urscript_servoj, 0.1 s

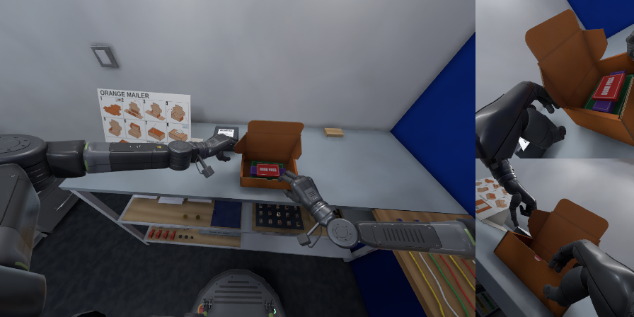R joints 72 66 -121 128 122 53 -56, 416 -162 912, 66 32 -68, 61 30 74, 30, tips 15 24 124, 24 69 125, 6 68 124, -10 40 66, -21 39 60. L joints 90 42 -111 105 -1 -17 91, 533 33 955, 36 -38 -85, -59 61 -52, 32, tips 15 -24 124, 23 -71 126, 6 -70 125, -10 -40 66, -22 -39 59. Torso joints 310. Base. Head 1 45. Camera 83 2 1402, 69 1 -72, 2 -100 0
servoj([1.2552, 1.1452, -2.1072, 2.2341, 2.1288, 0.9267, -0.9800]) # right
rq_move(176) # right
set_thumb([0.015, 0.024, 0.124]) # right
set_index([0.024, 0.069, 0.125]) # right
set_middle([0.006, 0.068, 0.124]) # right
set_ring([-0.010, 0.040, 0.066]) # right
set_little([-0.021, 0.039, 0.060]) # right
servoj([1.5726, 0.7250, -1.9366, 1.8277, -0.0202, -0.3017, 1.5879]) # left
rq_move(171) # left
set_thumb([0.015, -0.024, 0.124]) # left
set_index([0.023, -0.071, 0.126]) # left
set_middle([0.006, -0.070, 0.125]) # left
set_ring([-0.010, -0.040, 0.066]) # left
set_little([-0.022, -0.039, 0.059]) # left
set_torso([0.310])
set_base([0.000, 0.000, 0.0000])
set_head([0.0165, 0.7846])

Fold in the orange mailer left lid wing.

servoj([1.2524, 1.1314, -2.1169, 2.2151, 2.1649, 0.9123, -0.9943]) # right
rq_move(216) # right
set_thumb([0.015, 0.023, 0.124]) # right
set_index([0.023, 0.056, 0.122]) # right
set_middle([0.006, 0.058, 0.122]) # right
set_ring([-0.011, 0.040, 0.066]) # right
servoj([1.4735, 0.7012, -1.8456, 1.9076, -0.1074, -0.4952, 1.6220]) # left
rq_move(172) # left
set_index([0.024, -0.069, 0.125]) # left
set_middle([0.006, -0.069, 0.125]) # left
set_little([-0.021, -0.039, 0.059]) # left
set_base([0.000, 0.000, 0.0004])
